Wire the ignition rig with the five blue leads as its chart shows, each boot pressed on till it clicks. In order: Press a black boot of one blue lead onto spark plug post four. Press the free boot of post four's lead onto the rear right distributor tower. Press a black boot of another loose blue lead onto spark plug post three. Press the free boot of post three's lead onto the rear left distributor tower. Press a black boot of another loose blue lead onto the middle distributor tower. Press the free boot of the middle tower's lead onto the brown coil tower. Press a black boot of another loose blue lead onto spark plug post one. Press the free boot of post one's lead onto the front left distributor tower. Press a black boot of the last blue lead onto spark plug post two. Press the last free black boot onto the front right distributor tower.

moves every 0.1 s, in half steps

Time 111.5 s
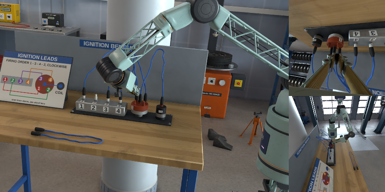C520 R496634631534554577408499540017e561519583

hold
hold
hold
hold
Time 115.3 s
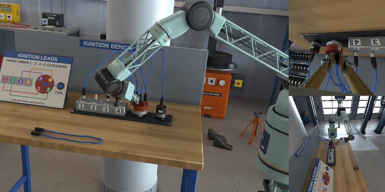C520 R496646631534553578409500540024e557527583

R495492486
R490484475
R485478467
R480470458
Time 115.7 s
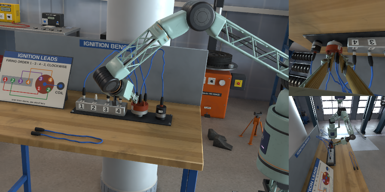C520 R494643626534553578408500540024e558527580

R477464448
R468458435500500500503
R455454426500500500503
R443454425499504506510
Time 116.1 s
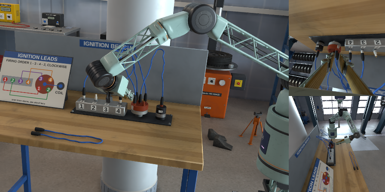C520 R487634613534554577409500540027e558530573

R433460430493510517500
R433470444488514525500
R436480460487516529500
R441490471485516530500
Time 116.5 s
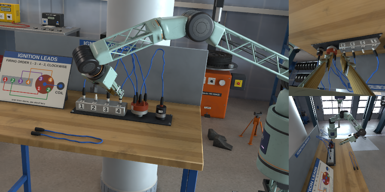C520 R473627600532565569414489550034e555537571

R442496477485516532500
R442496481483516532500
R442498483483516532500
R442500485483516534500
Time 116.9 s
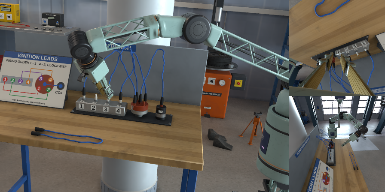C520 R461626595524578557425478562034e553540574

R442502485483516534500
R440498485481516534500
R438500486481516534500
R440498485481516534500
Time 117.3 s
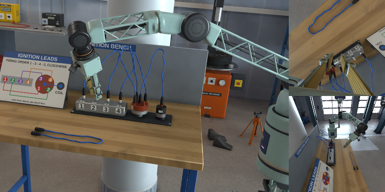C520 R449626592512588545439471574034e553538578

R438498484481516534500
R438498486481516534500
R438498486481516536500
R440498483479516536500
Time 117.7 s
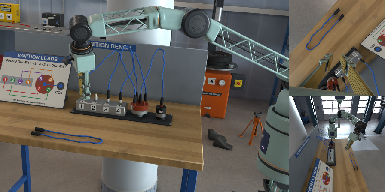C520 R436625589497594534456468584034e554534582

R440498483479516536500
R438500486481516536500
R440504483481516536500
R442506485479516536500
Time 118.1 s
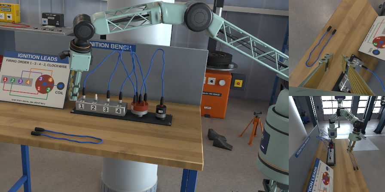C520 R424626585479595524475471592034e557527585

R443510487479516536500
R443518487481516534500
R446524485481516534500
R449528487481516536500
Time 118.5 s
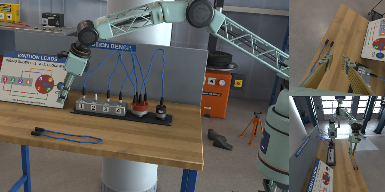C520 R413629582463591517491478597034e558524587

R453532490481516536500
R455544488483516536500
R455554490483516536500
R457564486485514530500
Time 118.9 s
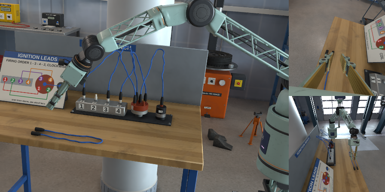C520 R402638580442581512510492599034e558524587

R463568487486510523500
R469564491491506517500
R475552494
R482536496499500506500
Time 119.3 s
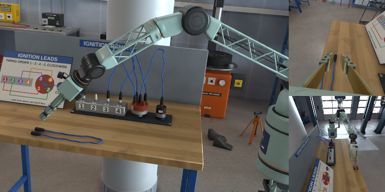C520 R395651577435575511516499599034e554533585

R488526499
R494516501
hold
hold
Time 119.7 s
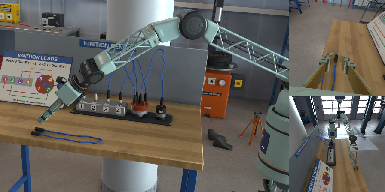C520 R393655577433574511515500599034e552537585

R500498500
hold
hold
R492508501
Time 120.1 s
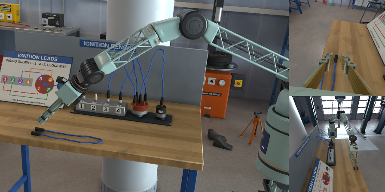C520 R393655577433574510515500599034e552537585

R484516501
R474532502500502500500
R474540502500502500500
R480544502
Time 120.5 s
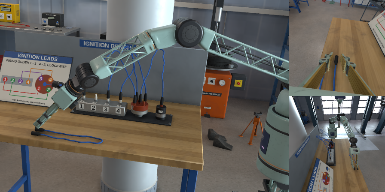C520 R389662577435575511517500599034e549546585

R490534503
R496520500
R500518500
R500512500
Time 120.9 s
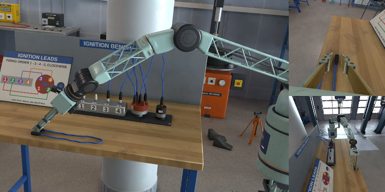C520 R388667578434574511516500599034e548550585

hold
hold
R500500500500500500466
hold
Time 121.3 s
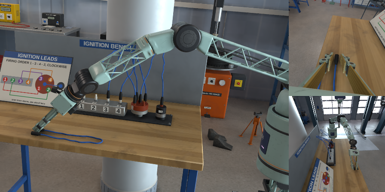C520 R388667578434574511516500599027e547551585

hold
hold
hold
hold
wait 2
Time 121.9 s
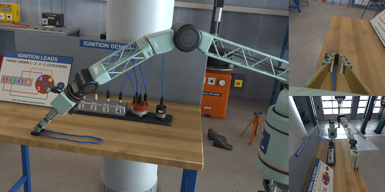C520 R388667578434574511516500599017e547551585

R500490500
R500476500
R507458505
R513446513502500498500
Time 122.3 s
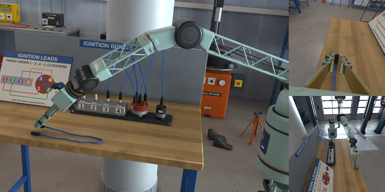C520 R388661578433574511516500599017e549547585

R524438526511494493500
R533440533521490488500
R533452535529486483500
R531462533531486483500
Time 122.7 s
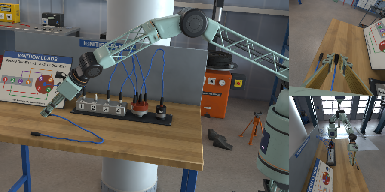C520 R395649585437576517506483598017e553535587

R527474530530486481500
R527476528532484481500
R526478526532484481500
R526480526530484481500
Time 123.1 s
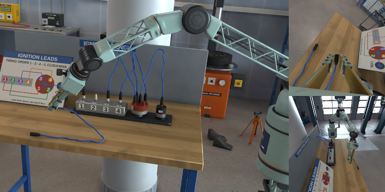C520 R401644591444579526491463592017e555531586

R525482528528484479500
R525482530528484477500
R527482530528484477500
R529482528528484477500
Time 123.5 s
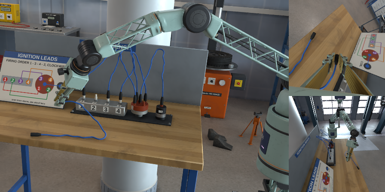C520 R405641596451580534475450583017e555530586

R527482528528484477500
R527482530528484475500
R529482530526484474500
R529482530526486474500
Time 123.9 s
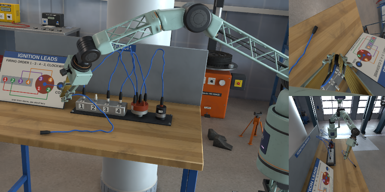C520 R412636603460581544453441566017e556529585

R527480532524486474500
R527480532524486472500
R529480531524484472500
R529482530524484472500
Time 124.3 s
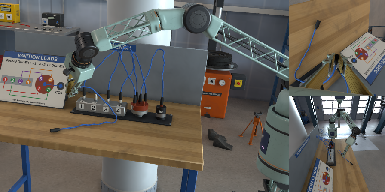C520 R417632609468580551437442552017e555530585

R531482531523486470500
R529482531521486468500
R529480531519488468500
R531480531519488468500
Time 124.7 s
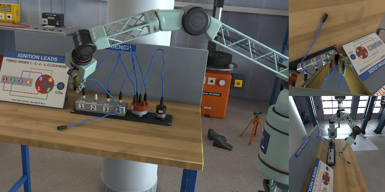C520 R424627616480578560419452534017e554532585

R531482533519488466500
R531482533517488464500
R531482535515488465500
R534484537515490465500
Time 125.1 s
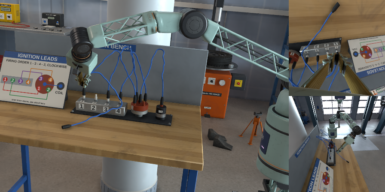C520 R431623623491574566407471521017e553536586

R534490541513490463500
R536496547513492463500
R539508557511496465500
R540520561507500469500
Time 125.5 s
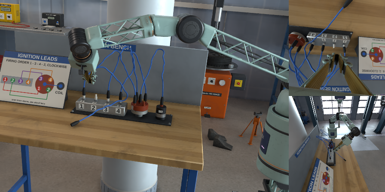C520 R438623634505571571401493513017e550542589

R531534557506502479500
R522538546503504488500
R511538531502502496500
R504534524
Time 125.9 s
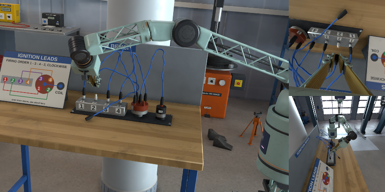C520 R442630643512568572401501515017e548547594

R503524516
R503516510
R503508506
hold
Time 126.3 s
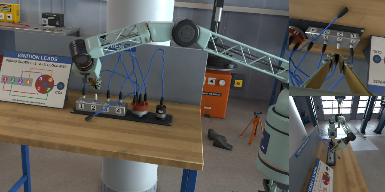C520 R443633645511568572401500515017e547547595

hold
hold
hold
hold
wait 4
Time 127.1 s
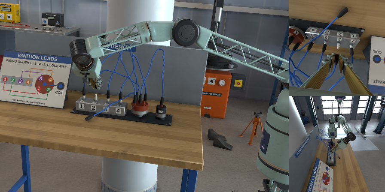C520 R443633645511569572401500515017e548546595

R498510500
R498520498502500498500
R496528500504500498500
R498526498504500498500
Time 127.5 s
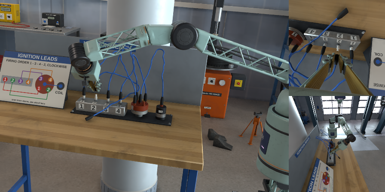C520 R442638645512568573401501515017e546550595

R498524500
R500518500502498500500
R500514500
R500514500
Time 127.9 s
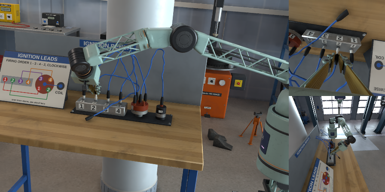C520 R442642645512567574401501514017e546553594

R498516500
R500518500
R500520500
R500522500
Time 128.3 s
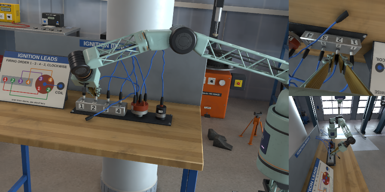C520 R442644645512566574401501515017e545555594

R500522500
R500524500
R500524500
hold
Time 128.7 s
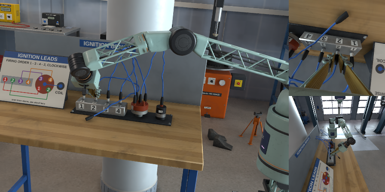C520 R442646645512566574401501515017e545557594

hold
R500512500
R500506500
R500502500
R500498500
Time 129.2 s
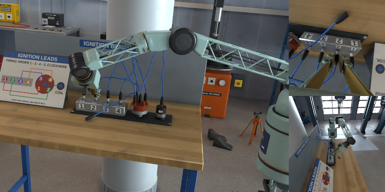C520 R442646645512566574401501514017e545556594

hold
hold
R500498498500502500510
R500498498500502500507
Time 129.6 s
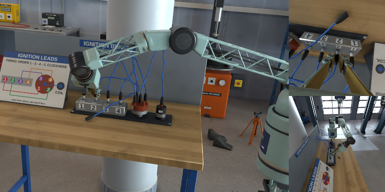C520 R442646645512567573401501515017e545556594

R500498498500500500500
R500498500
R500496496
R497490488
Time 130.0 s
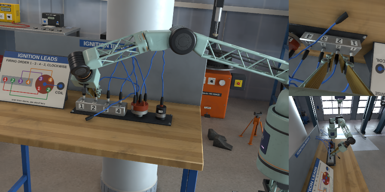C520 R442645644512567573401501515024e545556594

R496478478
R495472470
R494462460
R491454449
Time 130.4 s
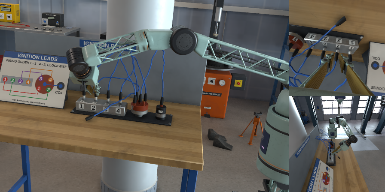C520 R441639638512567573401501515024e545555591

R492446438498502500500
R492442432494506505500
R495448442487510509504
R498466458479516514500
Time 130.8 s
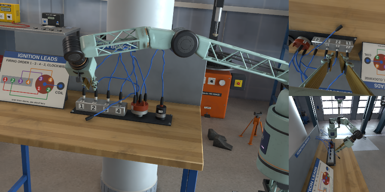C520 R439628625511572569402498518024e546556585

R502484476475520516508
R505500486471522517500
R505510491470522519500
R506518495468520521500
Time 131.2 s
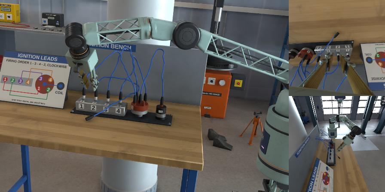C520 R440626621511584554406490533032e548547590

R504524496468520521500
R502524496468520519500
R500524498468520519503
R500524500466520521503
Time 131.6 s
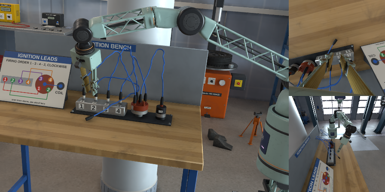C520 R440631620506593537413486547032e552533599

R502522500466520521503
R502522500466520521500
R502522500466520521500
R502522500468520523500
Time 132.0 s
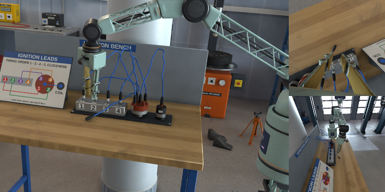C520 R441637619494599515424486564035e558520608

R500522500468520523500
R500522498468520521500
R500522500468520521500
R502524500468520521500
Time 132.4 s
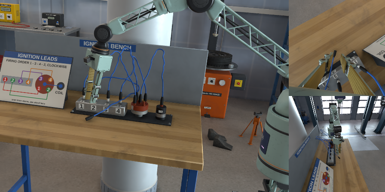C520 R440642618480598496437490577035e564510617

R502522500470518519500
R502524502471516517500
R500530502477514514500
R500532504485510509500
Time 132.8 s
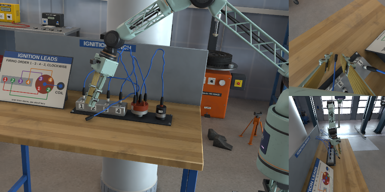C520 R441647618467593482447498585035e567506623

R502532500491504507500
R502526500
R502516502
hold
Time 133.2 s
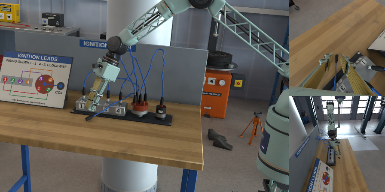C520 R441653618464591479449500586035e567507625

hold
hold
hold
R496510498
R491522495
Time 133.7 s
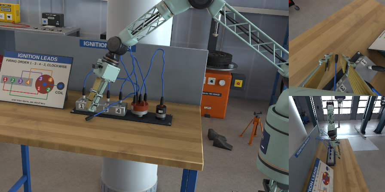C520 R441653618464591479449500586035e566508625

R489540495
R492548497500498502500
R496544498
R502534502
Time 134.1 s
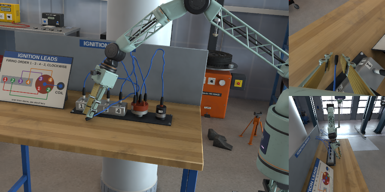C520 R439661617464591479448500585035e562514625

R504524504
R504516504
hold
R502502500
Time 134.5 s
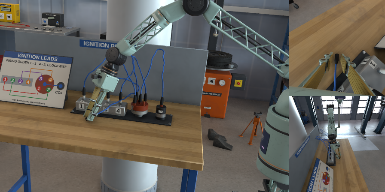C520 R440666618464591478448500585035e561516626

hold
R500500500500500500465
hold
hold
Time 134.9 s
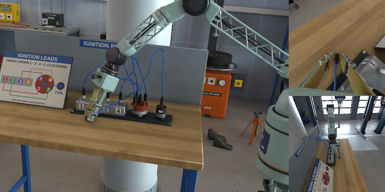C520 R440666618464591479448499586033e562515626

hold
hold
hold
hold
hold
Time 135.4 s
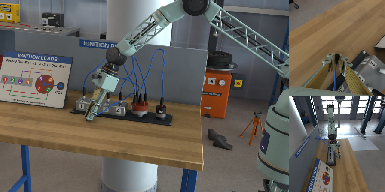C520 R440666618464591479448500586017e562515626

R500488500
R500476500
R504458500
R508446499502498496500
